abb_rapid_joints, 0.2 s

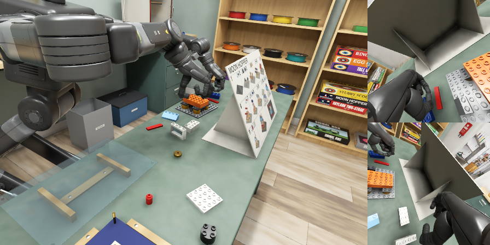R joints 107 42 -94 114 62 -71 67, 532 -101 897, 1 -1 -100, 98 20 0, 24, tips 17 19 106, 16 74 108, 6 43 74, -10 40 66, -22 39 59. L joints 91 46 -87 84 74 -51 18, 641 226 809, 0 0 -100, -91 42 0, 0, tips 17 -40 107, 19 -51 108, 6 -44 70, -10 -40 62, -22 -39 57. Torso joints 189. Base. Camera 492 -760 1173, 1 87 -49, 100 3 8
T_ROB_R: MoveAbsJ [107.3,41.7,-94.4,114.2,61.8,-71.3,66.9], vmax, fine, tool0;
T_ROB_R: g_MoveTo 24.5;
T_ROB_R: Set_thumb [16.6,19.2,106.3];
T_ROB_R: Set_index [16.4,74.3,107.8];
T_ROB_R: Set_middle [6.3,43.1,73.9];
T_ROB_R: Set_ring [-9.8,40.5,66.1];
T_ROB_R: Set_little [-21.6,39.0,59.1];
T_ROB_L: MoveAbsJ [90.7,46.2,-86.7,84.3,73.7,-51.0,17.5], vmax, fine, tool0;
T_ROB_L: g_MoveTo 0.0;
T_ROB_L: Set_thumb [17.0,-39.6,106.5];
T_ROB_L: Set_index [19.2,-50.7,107.6];
T_ROB_L: Set_middle [6.0,-43.5,70.4];
T_ROB_L: Set_ring [-9.9,-40.0,62.4];
T_ROB_L: Set_little [-21.5,-39.1,56.5];
Set_torso [188.9];
Set_base [0.0,0.0,0.0];

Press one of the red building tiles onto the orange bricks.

T_ROB_R: g_MoveTo 24.4;
T_ROB_R: Set_thumb [16.1,19.0,106.6];
T_ROB_R: Set_index [16.1,74.5,107.8];
T_ROB_R: Set_middle [6.3,42.8,73.2];
T_ROB_R: Set_ring [-9.9,40.6,66.1];
T_ROB_R: Set_little [-21.0,39.2,58.4];
T_ROB_L: MoveAbsJ [90.2,46.2,-86.8,84.2,73.3,-50.6,17.8], vmax, fine, tool0;
T_ROB_L: Set_thumb [17.3,-42.0,105.2];
T_ROB_L: Set_index [19.3,-48.1,106.2];
T_ROB_L: Set_middle [5.9,-43.5,69.1];
T_ROB_L: Set_ring [-9.9,-40.9,61.2];
T_ROB_L: Set_little [-21.4,-39.5,55.7];
